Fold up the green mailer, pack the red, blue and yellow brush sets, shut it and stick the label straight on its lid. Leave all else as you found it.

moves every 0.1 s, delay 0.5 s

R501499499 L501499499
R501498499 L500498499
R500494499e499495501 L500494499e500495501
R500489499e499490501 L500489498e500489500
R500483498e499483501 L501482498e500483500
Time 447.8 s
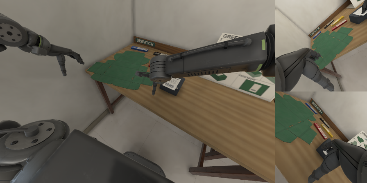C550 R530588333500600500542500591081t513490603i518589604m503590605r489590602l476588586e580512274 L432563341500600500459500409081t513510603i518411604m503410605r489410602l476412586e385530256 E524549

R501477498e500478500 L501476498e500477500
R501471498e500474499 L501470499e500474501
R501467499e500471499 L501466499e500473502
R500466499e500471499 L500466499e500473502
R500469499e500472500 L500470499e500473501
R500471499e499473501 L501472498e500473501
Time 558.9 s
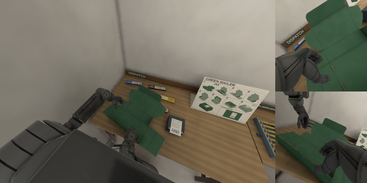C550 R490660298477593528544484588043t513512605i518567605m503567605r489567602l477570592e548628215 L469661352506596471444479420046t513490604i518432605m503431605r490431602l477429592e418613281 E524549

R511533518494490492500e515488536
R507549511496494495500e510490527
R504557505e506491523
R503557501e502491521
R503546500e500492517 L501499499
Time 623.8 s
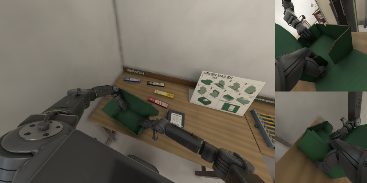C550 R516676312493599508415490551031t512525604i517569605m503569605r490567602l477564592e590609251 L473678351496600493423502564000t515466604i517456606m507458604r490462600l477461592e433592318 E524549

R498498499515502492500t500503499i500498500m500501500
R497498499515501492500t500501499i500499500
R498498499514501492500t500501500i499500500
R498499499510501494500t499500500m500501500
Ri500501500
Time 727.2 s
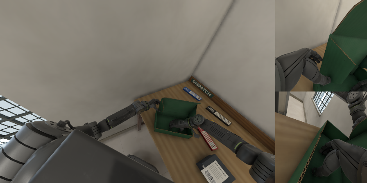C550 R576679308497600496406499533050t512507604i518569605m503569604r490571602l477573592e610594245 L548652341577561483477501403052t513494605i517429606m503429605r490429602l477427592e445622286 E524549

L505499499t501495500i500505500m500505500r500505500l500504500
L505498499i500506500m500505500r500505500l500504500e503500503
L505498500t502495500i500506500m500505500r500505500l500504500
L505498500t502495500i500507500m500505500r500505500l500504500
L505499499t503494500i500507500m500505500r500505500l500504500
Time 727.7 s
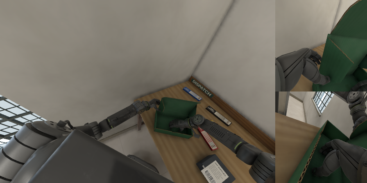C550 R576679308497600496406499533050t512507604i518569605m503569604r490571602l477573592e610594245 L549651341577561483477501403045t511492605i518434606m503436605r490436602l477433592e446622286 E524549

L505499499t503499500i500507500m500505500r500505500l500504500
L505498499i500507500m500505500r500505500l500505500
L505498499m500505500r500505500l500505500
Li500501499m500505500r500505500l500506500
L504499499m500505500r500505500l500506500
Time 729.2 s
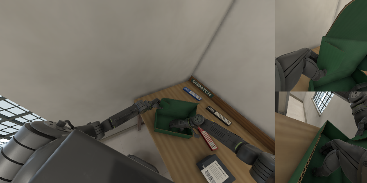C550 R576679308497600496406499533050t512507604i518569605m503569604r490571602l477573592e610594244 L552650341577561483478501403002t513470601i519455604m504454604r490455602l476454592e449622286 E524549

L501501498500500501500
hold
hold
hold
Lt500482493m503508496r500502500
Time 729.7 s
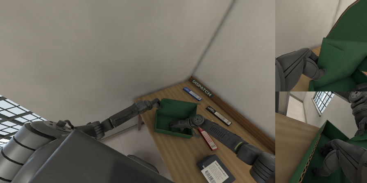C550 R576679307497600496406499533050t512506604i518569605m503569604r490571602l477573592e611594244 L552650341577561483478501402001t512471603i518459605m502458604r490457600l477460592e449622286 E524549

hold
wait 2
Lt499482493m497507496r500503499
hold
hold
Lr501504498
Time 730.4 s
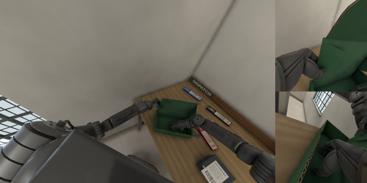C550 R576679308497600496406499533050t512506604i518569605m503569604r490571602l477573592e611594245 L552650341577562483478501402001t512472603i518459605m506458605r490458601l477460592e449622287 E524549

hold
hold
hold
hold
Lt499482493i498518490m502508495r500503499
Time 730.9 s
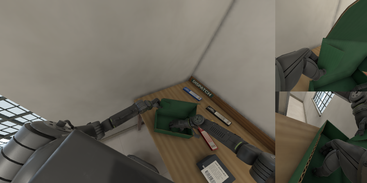C550 R576679308497600496406499533050t512506604i518569605m503569604r490571602l477573592e610594245 L552650341577562483478501402001t511472603i518459605m503459604r490458601l477460592e449622287 E524549

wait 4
Lt498488496i499512494m501505497
Lt500497499i500503499m500501499r500501500
Lt500501500i500499500m500499500r500499500l500499500
Lt500502500i501499500m500499500r500498500l500498500
Lt500502500i500499500m500499500r500498500l500497500
Lt500502499i500499499m500498499r500498500l500497500
Lt501506500i500491499m499491500r500493500l500491500
Lt502513501i500481498m500481500r500482500l499481500
Lt502520501i500475498m500479500r501482500l499479501
Lt503523500i500480500m500481500r501483500l500479500
Lt503519499i500490501m500490500r500488500
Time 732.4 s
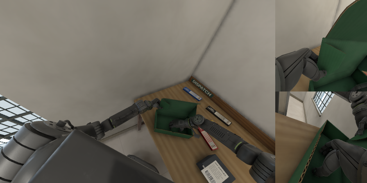C550 R576679308497600496406499533050t512506604i518569605m503569604r490571602l477573592e611594245 L552650341577562483478501402007t511475603i518456606m503456605r489456602l477459592e449622287 E524549

Lt503513498l501492499
Lt503506499l500496499
Lt503501500
Lt502497501
L499500500t501494501
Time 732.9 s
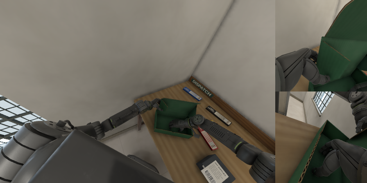C550 R576679308497600496406499533050t512507604i518569605m503569604r490571602l477573592e610594245 L552650341577562483478501403050t512495604i518432604m503434605r490437602l476436593e449622287 E524549

L497501500t499493501
L496502501t498493501
L495502501t498493500
L495502501t498494500
L495502501t498495500
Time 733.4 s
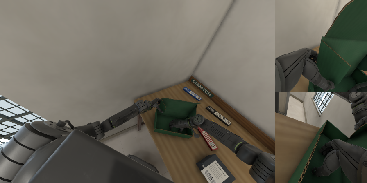C550 R576679308497600496406499533050t512507604i518569605m503569604r490571602l477573592e610594245 L552650341577562483478501403065t515507603i518429605m503430605r489429602l477428592e449622287 E524549

R501507498501501500500 L495502501
R501507497503501500500 L495502501t499497501
R501507497504500499500 L495502500
R500507497505500499500 L493502501
R500507497505500499500 L488501502t500499500
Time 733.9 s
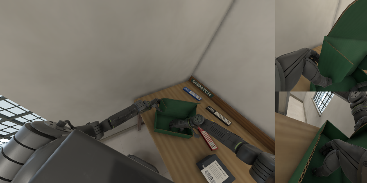C550 R576679308497600496406499533050t512507604i518569605m503569604r490571602l477573592e610594245 L551650341577562483478501402056t514498604i518429605m503430605r489429602l477427592e448622287 E524549

R500507497505500500500 L480501505
R500507497505500500500 L469500509t500502500
R500507498505500500500 L463500511t501501500
R500507498504500500500 L471500509t501500500
Lt500498500
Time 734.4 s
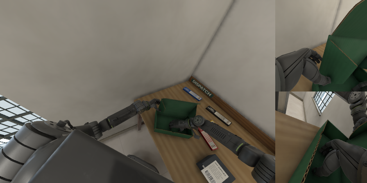C550 R576679308498600499406499533050t512507604i518569605m504570605r490571602l477573592e611594243 L548651341577562483478501402053t512495605i518429605m503430605r489429602l477427592e446622287 E524549

Lt500497500
hold
hold
L500500500
R500500497i499501500m500501500 L496502496500501501500
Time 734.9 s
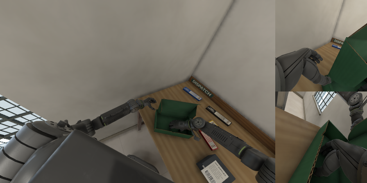C550 R576679308500600506406498533051t512507604i518569605m503570605r490571602l477573592e613594241 L538651345577562483478501402053t513495605i518429605m503430605r489429602l477427592e436618289 E524549

R500480494t500499501i499504500m500504500r500503500l500503500e513486493 L483506483502503505500
R499458492t500494501i500508500m500508500r500507500l500506499e522472488 L470511468504505509500
R496438490501501501500t500491501i500510500m500509500r500509500l500507498 L460513457505506512500
R490434490500503501500i500507500l500505498 L455514451506507513500
R478444496500509502500t500496500 L454515450506507513500
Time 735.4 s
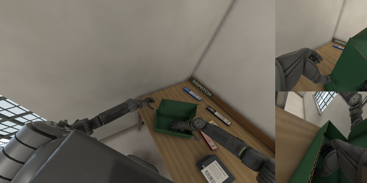C550 R576679308500600506406498533050t512507604i518569605m503570605r490571602l477573592e613594241 L536651345577562483478501402050t513492605i518429605m503430605r489429602l477427592e435618289 E524549

R468458503500515502500 L454517451505507513500
R462471507500520503500 L454517452505508514500
R461480507501522504500 L454517453505508514500
R465484503501524505500 L454517452505508514500e465477474
R470487499501524505500 L455517451505508514500e468476473
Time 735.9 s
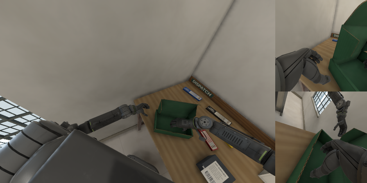C550 R574662304500600507406497535068t512499605i518580605m503580606r490580602l476580590e620584236 L522656332567572482471503404050t513492605i518429605m503430605r489429602l477427592e423616281 E524549

R477489496501525505500 L455517450506508514500e471475471
R483490494501525504500 L455517450506507514500e474475469
R489492493501526504500 L455517451506507514500e476475467
R494493492501526504500 L455517451505507514500e479475465
R499494491502526504500 L455517451505508513500
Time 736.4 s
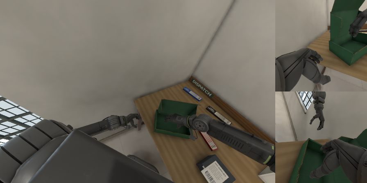C550 R561651307498600507419494559069t512499605i518580605m503580605r490580602l476580590e622580236 L503664313550585482461504408050t513492605i518429605m503430605r489429602l477427592e408609269 E524549

R503495490502526503500 L455517451505508514500
R506496488501526503500 L454517451505507514500
R509496488501526503500 L459515455505506513500
R512497488501525503500 L471511468504505509500
R514498488501525503500 L484506482502503505500
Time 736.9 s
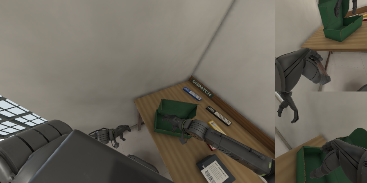C550 R555648305496599509444490583069t512499605i518580605m503580605r490580602l476580590e620587230 L485671295532594486452503413050t513492605i518429605m503430605r489429602l477427592e397599257 E524549

R517500488500525503500e497507480
R520501489500526503500e498505481
R522501489500526503500
R524501489501525503500
R526502489501525503500
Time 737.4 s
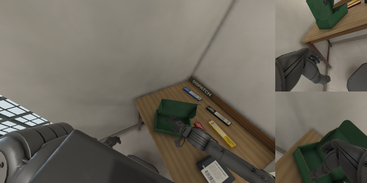C550 R558646301495599512477487596069t512499605i518580605m503580605r490580602l476580590e618594221 L468677279516598490444501417050t513492605i518429605m503430605r489429602l477427592e393589242 E524549

R529503490500525503500
R531504491500525503500
R534505492500525503500
R536506493500525502500
R538506495500526502500
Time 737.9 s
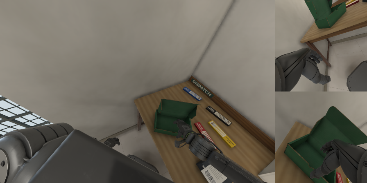C550 R566646296495599514512486598069t512499605i518580605m503580605r490580602l476580590e617596212 L467677278515598490443500418050t513492605i518429605m503430605r489429602l477427592e393588240 E524549

R540507496500526502500
R542508497500526502500e501497495
R544509499501525502500e502496497
R546510500501525502500
R548510502501525502500
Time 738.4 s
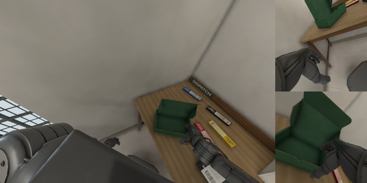C550 R579648293496599516545488588069t512499605i518580605m503580605r490580602l476580590e616596206 L467677278515598490443500418050t513492605i518429605m503430605r489429602l477427592e393589240 E524549

R550511503500525502500
R552512505500525502500
R554513507500525502500
R556514510501525502500
R554517511501524502500
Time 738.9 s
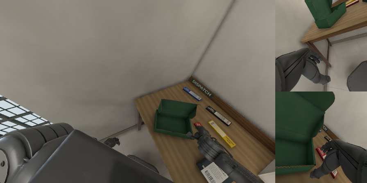C550 R596652292498598518573489567069t512499605i518580605m503580605r490580602l476580590e617596204 L467677278515598490443500418050t513492605i518429605m503430605r489429602l477427592e393589240 E524549

R545525509501520501500e493511518
R533529507500514501500
R519524503500508500500
R509513501500504500500
R502505500
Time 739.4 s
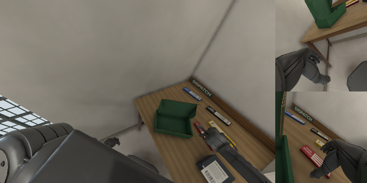C550 R618657295501598518592492538069t512499605i518580605m503580605r490580602l476580590e616597206 L467677278515598490443500418050t513492605i518429605m503430605r489429602l477427592e393589240 E524549

hold
hold
hold
hold
hold
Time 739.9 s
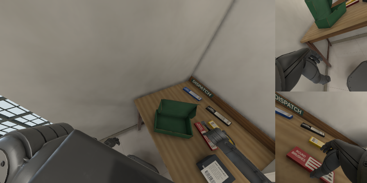C550 R628666297502598518597493523069t512499605i518580605m503580605r490580602l476580590e613601211 L467677278514598490443500418050t513492605i518429605m503430605r489429602l477427592e393589240 E524549

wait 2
R500510500
R500521500
R499526500
R499525500
R499523500
R499521499
R499515499
hold
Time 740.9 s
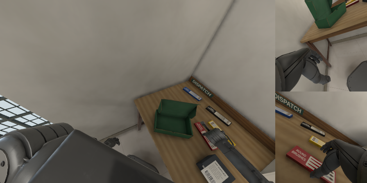C550 R629669297503598518597493523069t512499605i518580605m503580605r490580602l476580590e612602212 L467677278515598490443500418050t513492605i518429605m503430605r489429602l477427592e393589240 E524549

hold
hold
hold
Rt500501500i500498500m500498500r500498500l500497501
Rt500507500i500492500m500492500r500492500l500492502
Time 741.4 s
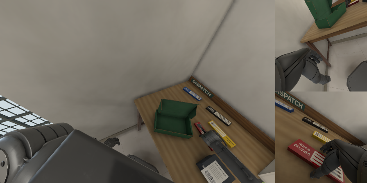C550 R628678297503598518597493523069t512499605i518580605m503580605r490580602l476580590e609606214 L467677278514598490443500418050t513492605i518429605m503430605r489429602l477427592e393589240 E524549

Rt500510500i500488500m500488500r500489500l500488502
Rt500510500i500489500m500488500r500489500l500488500
Rt500509500i500489500m500488500r500488500
Rt500509500i500495500m500495500r500495500l500500499
Rt500508500i500495500m500495500r500495500l500499500
Rt500501499i500499499m500500499r500495500l500497500
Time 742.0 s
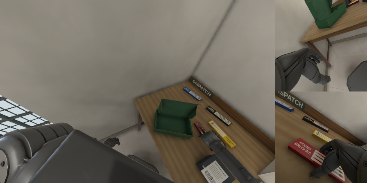C550 R628679297503598518597493523065t512500605i518577605m503578606r490578602l477576591e608606214 L467677278515598490443500418050t513492605i518429605m503430605r489429602l477427592e393589240 E524549

Rt501505499i500496499m500498499
Rt501510499i500495499m500497499r500498499
Rt500512499r500498499
Rt499514498i500493499m500495499l500497500
Rr500499500
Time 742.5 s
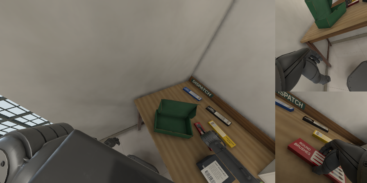C550 R628679297503598518597493523042t512510605i518565606m503565606r490565602l477566592e608606214 L467677278515598490443500418050t513492605i518429605m503430605r489429602l477427592e393589240 E524549

Rl500499500
hold
hold
R500477500
R499456499500499500500e517482490
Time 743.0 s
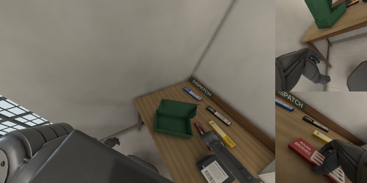C550 R628679297503598518597493523041t513511605i518564605m503563605r489562602l477562592e608606214 L467677278514598490443500418050t513492605i518429605m503430605r489429602l477427592e393589240 E524549

R495443495500497500500e523475484
R487443489500494500500e523472480
R473453479500488500500
R460463472500482500500t498512498l501499500
R449472468500478500500
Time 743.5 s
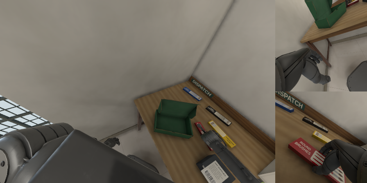C550 R628676297503598518597493523040t513511604i518564605m503563605r489563602l477561592e609606214 L467677278514598490443500418050t513492605i518429605m503430605r489429602l477427592e393589240 E524549

R443477471500476500500
R439480478500475501500
R436483487499475501500
R435486499499475501500
R435490510500475500500e493515513
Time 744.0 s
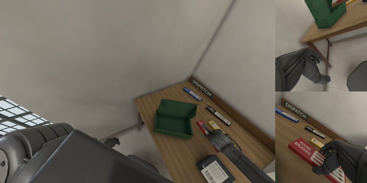C550 R620656291501598519593493536040t513510604i518563605m503563605r489563602l477561592e616596205 L467677278514598490443500418050t513492605i518429605m503430605r489429602l477427592e393589240 E524549

R437494523500475500500e489523525
R441498533500475501500t500513499i500494500l499500500e486526533
R449502540500475501500e485525538
R458505544500475501500e487519539
R467507543501475500500e490512537
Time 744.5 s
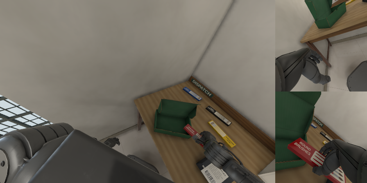C550 R593649286494598517574493567040t512510604i518563605m503563605r489563602l477561592e617593200 L467677278514598490443500418050t513492605i518429605m503430605r489429602l477427592e393589240 E524549

R476508540501476500500
R483508534500476500500 L500499499
R489507528500477501500
R494505518501483501500
hold
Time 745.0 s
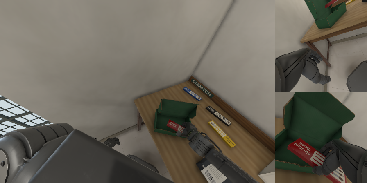C550 R575650299489598514551493586040t512510604i518563606m503563605r489563602l476562592e613601210 L467677278515598490443500418050t513492605i518429605m503430605r489429602l477427592e393589240 E524549

hold
hold
hold
hold
hold
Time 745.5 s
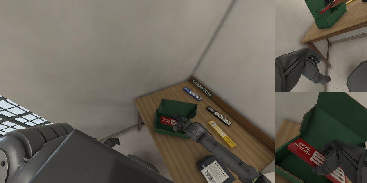C550 R568653311485598510523493597040t512510604i518563606m503563605r489563602l477562592e612601221 L467677278515598490443500418050t513492605i518429605m503430605r489429602l477427592e393588240 E524549

hold
R501499499
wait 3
R501518505
R502537510
R502553512
R502557510l501499500
R502552507e481516509
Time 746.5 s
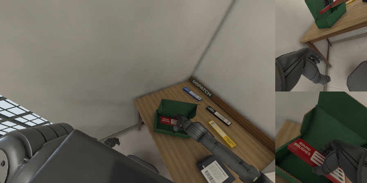C550 R569653312484598511521493597040t512510604i518563606m503563605r489563602l477562592e613601222 L467677278515598490443500418050t513492605i518429605m503430605r489429602l477427592e393588240 E524549

R501542504
R500527502
R500514500
hold
R500501499
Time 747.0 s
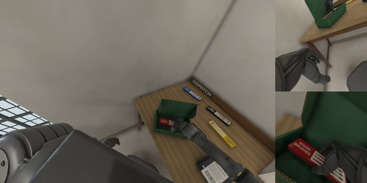C550 R570671316484598510521493597040t512510604i518563606m503563605r489563602l477562592e606607225 L467677278515598490443500418050t513492605i518429605m503430605r489429602l477427592e393588240 E524549

hold
hold
Rt500507500i500497500m500498500r500499500
Rt501500500i500499500m500499500r500499500l500500501
Rt500499500i500501500m500501500r500501500l500501500
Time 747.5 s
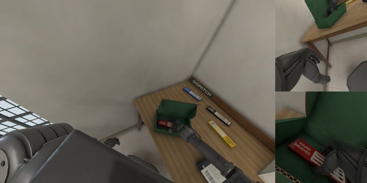C550 R570678317484598511521493597040t512510604i518563606m503563605r489563602l477562592e604609226 L467677278515598490443500418050t513492605i518429605m503430605r489429602l477427592e393589240 E524549

Rt500499500i500502500m500502500r500502500l500502500
Rt499499500i500503500m500503500r500503500l500503499
Rt500498500i500503500m500503500r500504500l500504500
Rt500493500i500510500m500509500r500511500l500512500
Rt500495500m500509500
Rt500497500
Rl500503499
hold
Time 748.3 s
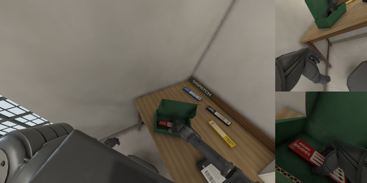C550 R570678317484598511521493597046t512508605i518566606m503565605r489565602l477564592e603609226 L467677278515598490443500418050t513492605i518429605m503430605r489429602l477427592e393589240 E524549

hold
R499478496
R499457492
R498441489
R498439485500502500500
R499447477500508501500e518485483
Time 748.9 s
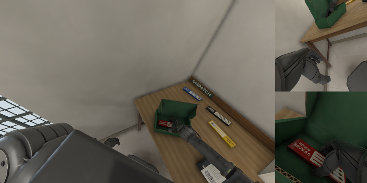C550 R570678317484598511521493597060t512503605i518575606m503575605r489575602l477576591e603609226 L467677278515598490443500418050t513492605i518429605m503430605r489429602l477427592e393589240 E524549

R501458469500515502500e513490477
R505470464501520502500t500501500
R509479462501523502500
R517486465501524502500
R524491469501524502500
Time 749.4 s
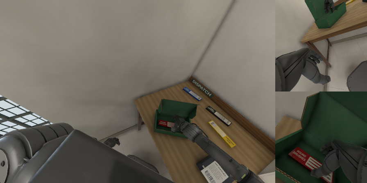C550 R569661313485598511523492597060t512503605i518575606m503575605r489575602l478576591e609605223 L467677278515598490443500418050t513492605i518429605m503430605r489429602l477427592e393589240 E524549

R535496475501524502500
R546498482501524502500 L500500500
R557500492501522501500e512482484
R564501501501519501500
R568501509501515501500
